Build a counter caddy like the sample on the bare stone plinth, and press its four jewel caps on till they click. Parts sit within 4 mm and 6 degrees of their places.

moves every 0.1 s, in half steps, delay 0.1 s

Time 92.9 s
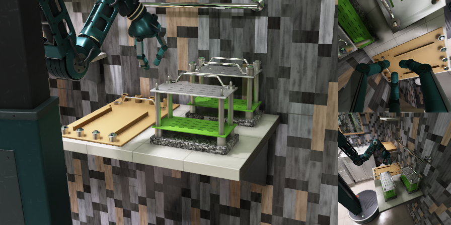C519 R478578609508598519401511488026t500478652i518510652m482511653e429562550

R471556580499502502500
R478558579500502500500
R483560579
R483560579502502501500
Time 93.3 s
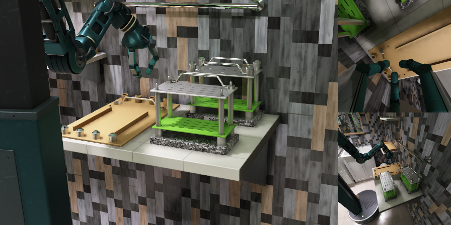C519 R472590627508598518401510490026t500478652i518510652m482511653e427560557

R483560579502504501500
R484558577
R484554573
R487546563500502500500
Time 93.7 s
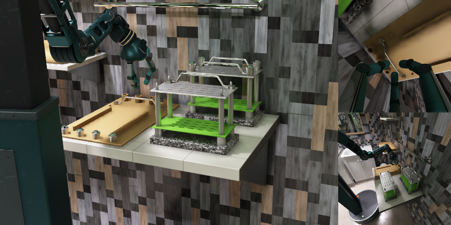C519 R468605646508598518401510492026t500478652i518510652m482511653e427552572

R491532543
R494520524
R497510510503500499500
R498502504
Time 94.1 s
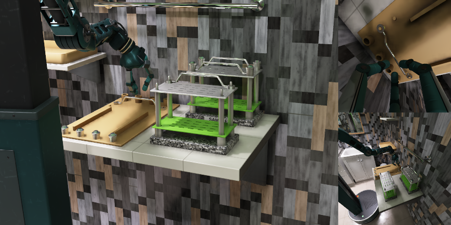C519 R466611655509598518401510493026t500478652i518510652m482511653e428547579

hold
hold
hold
R502514501
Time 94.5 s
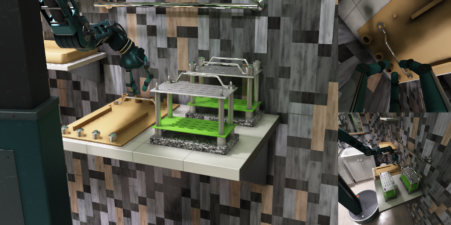C519 R466611655509598519401510493026t500478652i518510652m482511653e428547579

R503530504
R503538504
R503542504500502500500
R503536504
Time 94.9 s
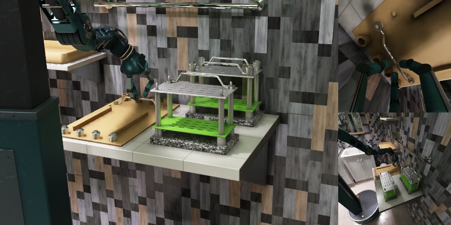C519 R466618656509598519401510493026t500478652i518510652m482511653e428545581

R501524503
R500512500
hold
hold
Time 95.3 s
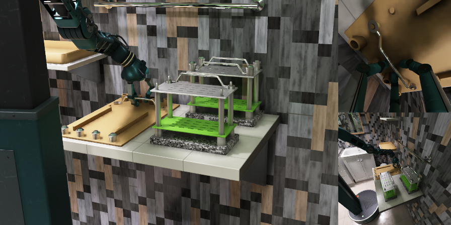C519 R466623656509598519401510494026t500478652i518510652m482511653e429542585

Rt500503500i498499500m503498500
Rt500505500i496498500m505497500
Rt500505500
Rt500505500i496498500m505497499
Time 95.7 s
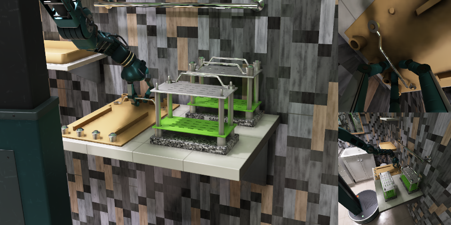C519 R466623656509598519401510494019t500483652i515509652m485509653e429542585

Rt500505500i496498500m505497499
Rt500505500i496498500m505497500
Rt500505500i496498500
Rt500505500i496498500m504498500
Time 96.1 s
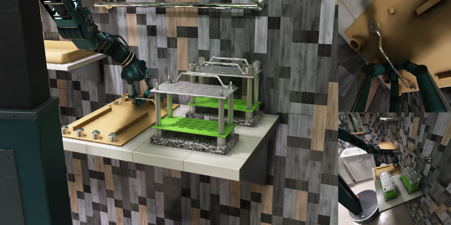C519 R466623656509598519401510494009t500488652i512507652m490506653e429542585

Rt500505500i496498500m505497500
Rt500505500i496498500m505497500
Rt500504500i496497500
Ri495497500
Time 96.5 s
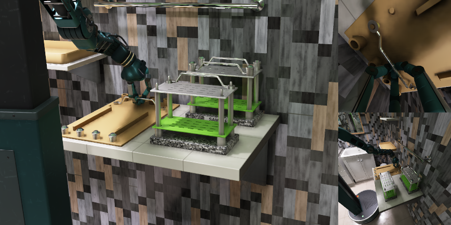C519 R466623656509598519401510494001t500492653i508505653m493504654e429542585

Rt500505497i495497497m507496496
Rt500506497i494497497
hold
R500498500t500506497i494497497m507496496
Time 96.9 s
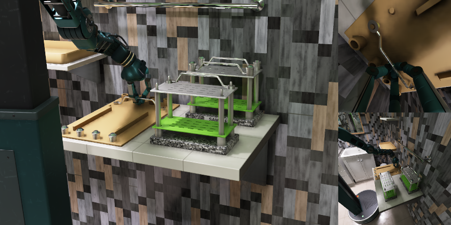C519 R466623656509598519401510494000t500493653i507504653m493504654e429542585

R500488500
R500476500
R499458497t500508497i493496496m510494495
R497442489t500509496i491495495m511493494
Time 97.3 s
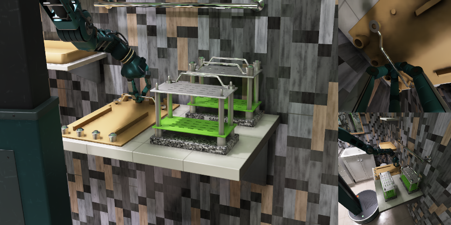C519 R466619656509598519401510494000t500493653i507504653m494504654e429543584

R490438468t500510495i489494493m513493492
R484440444t500511494i488493492m514492491
R478438430t500512493i487492491m515491490
R476434422t500513493i486492491m517490489
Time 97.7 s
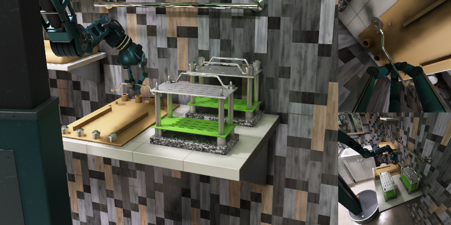C519 R464605648509598519401511494000t500493653i507504653m494503654e426552573

R476434417i485492491
R478434418
R478432418
R476432417
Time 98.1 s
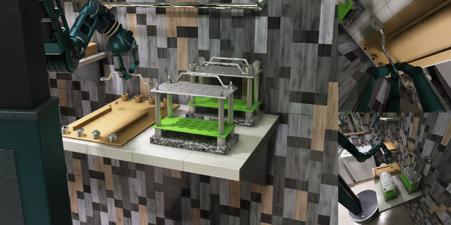C519 R458590630509598520401511494000t500494653i506504653m494503654e422560559

R481434415
R491438414
R514450414
R542466416
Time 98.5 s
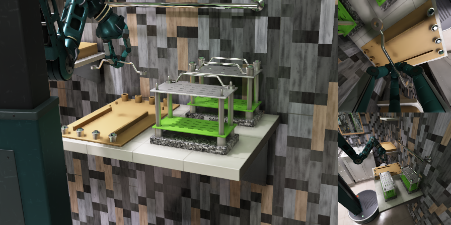C519 R455576611509598520401511493000t500494653i506504653m494503654e420563549

R567482420
R581496428
R587502433
R587504435
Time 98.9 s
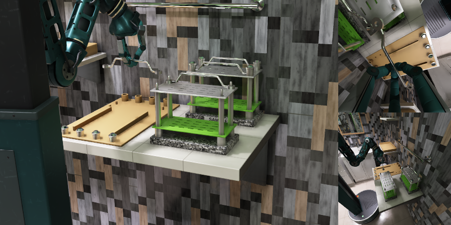C519 R469573594508598519401510493000t500494653i506504653m494503654e423565542

R587504435
R587504435
R587502433
R587502433
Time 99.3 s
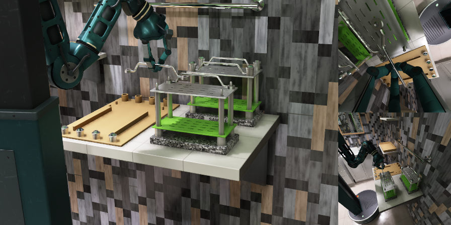C519 R488574579508598519401510493000t500494653i506504653m494503654e427565537

R583502438
R576502443
R558502454
R536502470
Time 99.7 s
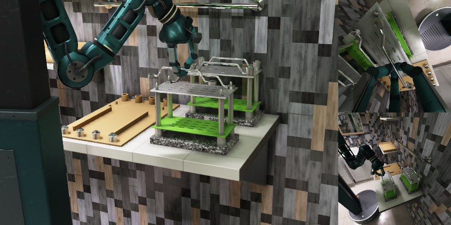C519 R507575564508598519401510494000t500494653i506504653m494503654e437563535

R519500485
hold
R500500500
R500500500
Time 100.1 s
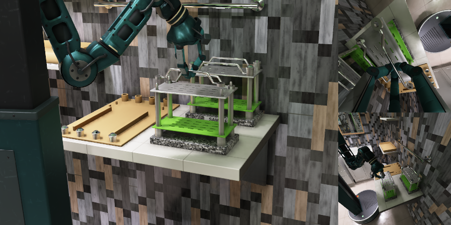C519 R509575562509598519401510494000t500494653i506504653m494503654e439563535

hold
hold
R499504502500490500500
R496510503500480500500
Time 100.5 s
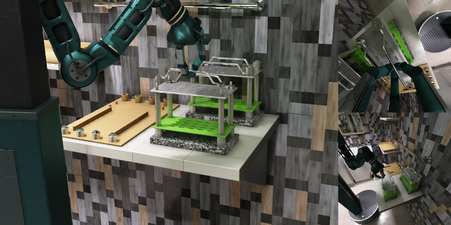C519 R509575562509598519401510493000t500494653i506504653m494503654e438563534

R497514501500486500500
R500516500
R500520500
R500522500
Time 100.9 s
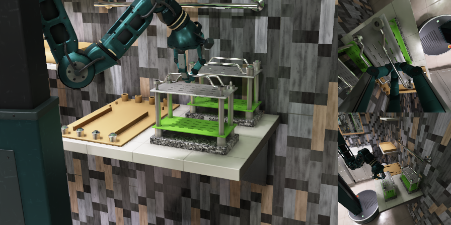C519 R509579563507598520402510484000t500494653i506504653m494503654e437563533

R500520500
R498518499
R500510500
hold
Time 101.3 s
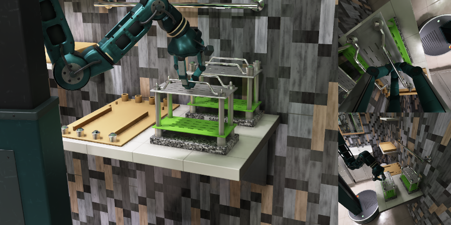C519 R509583562507598520402510484000t500494653i506504653m494503654e434564533

R500500500m516491489
Ri486492491
hold
Rt500513493i486492490
R500500500500498500500
hold
Rt500511495i489494493m513492492
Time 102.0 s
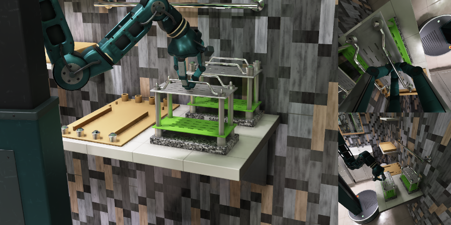C519 R509583562507598520402510484000t500494653i506504652m494503653e434564533

Rt500506496i494496496m508495495
Rt500501498i498499498m503498497
Rt500491498i506504499m493504498
Rt500485499i512507500m487507499
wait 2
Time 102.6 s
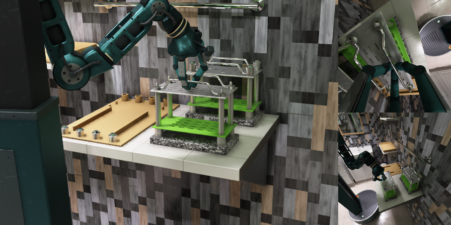C519 R509583562507598520402510484016t500483652i514508652m487508652e434564533

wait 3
Rt500501501
Ri499500500m501500500
Rt500501500
hold
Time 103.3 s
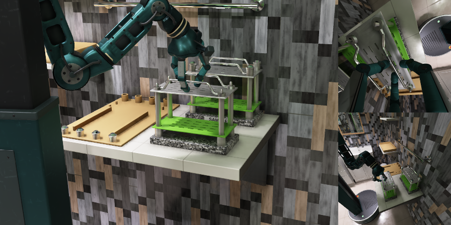C519 R509583562507598520402510484027t500479653i519511653m481511653e434564533

R500496500t500498500i502501500m498501500
R498480499t500494500i505503500m495503500
R494462499
R467456507497502501500
R434462517495502502500
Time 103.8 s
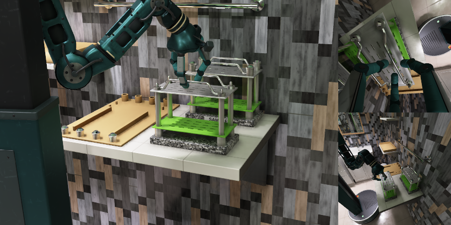C519 R509579562507598520402510484035t500474652i522513653m478513652e436563533

R408478524494502503500
R396492526494504503500
R393500527494504503500
R395508528493504505500
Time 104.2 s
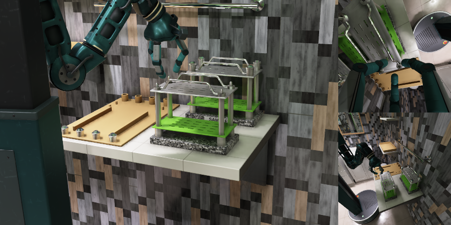C519 R490573567506599515401509486038t500473652i523513653m477514653e428565534

R402528523493504505500
R411552518491504504500
R428574512491502504500
R444590504493502505500
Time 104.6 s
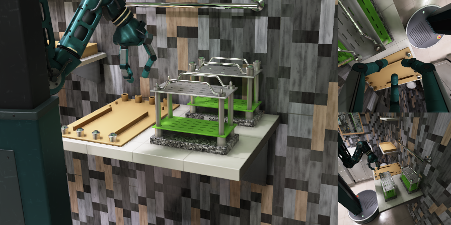C519 R469579572504600509401505488038t500473652i523514653m477514653e416566528

R454600498494504506500
R458600498494504503500
R462594498495502502500
R467584498495502502500
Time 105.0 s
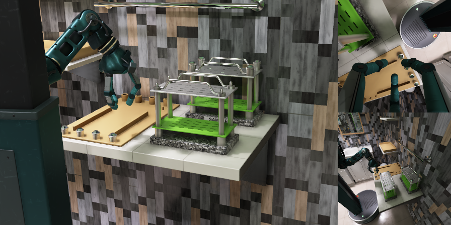C519 R457600573501600503400502491038t500473652i523514653m477514653e408565515

R476560499496502503500
R486534501
R493516501
R498506499
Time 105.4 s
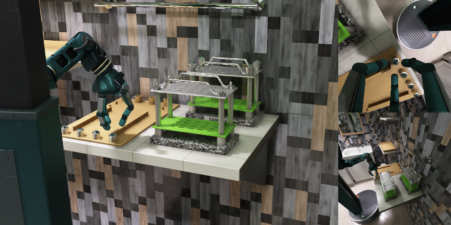C519 R452614572500600500400500492038t500473652i523514653m477514653e408564511

hold
hold
hold
R500512500
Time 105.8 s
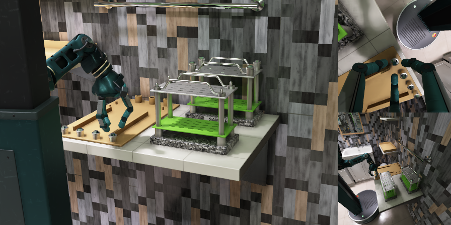C519 R452615572500600500400500492038t500473652i523514653m477514653e408564511

R499526502
R499534502
R500534500
R500530500
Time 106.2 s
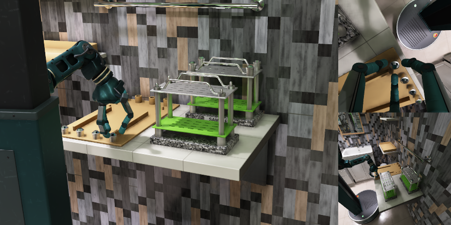C519 R451622573500600500400500492038t500473652i523514653m477514653e408564510

R500522500
R500512500
hold
R500500500
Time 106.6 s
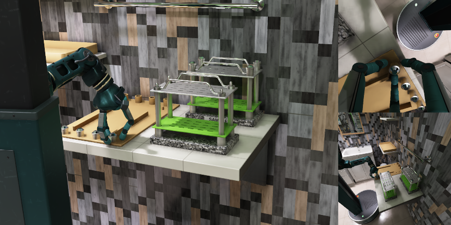C519 R451625573500600500400500492038t500473652i523514653m477514653e408564510

Rt500503500i497498500m503498500
Rt500508500i492496500m508496500
Rt500512500i489494500m511494500
Rt500510496i487492494m513492494
Rt500524487i470483479m530483479
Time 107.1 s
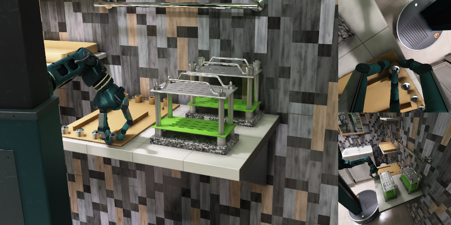C519 R451625573500600500400500492021t500482653i517510653m484509653e408564510

Rt500533476i458476460m540477462
Rt500528482i465480470m535480470
Rt500525485i468482475m532481474
Rm533481473
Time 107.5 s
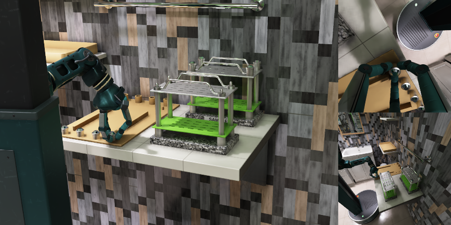C519 R451625573500600500400500492014t500486650i513507650m486508651e408564510

hold
Ri468482474
R500496500
R500480500
R504460502
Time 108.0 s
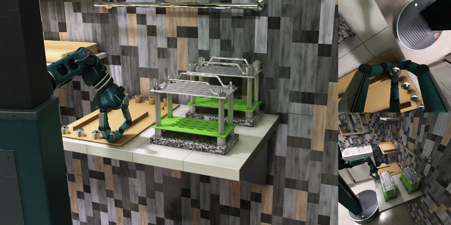C519 R452623573500600500400500492014t500486650i513508651m486508651e408564510

R515432510500504500500
R527410521
R535404528499506502500t500526483i466481472m535479470
R540406530497506501500t500529480i463479466m539477464
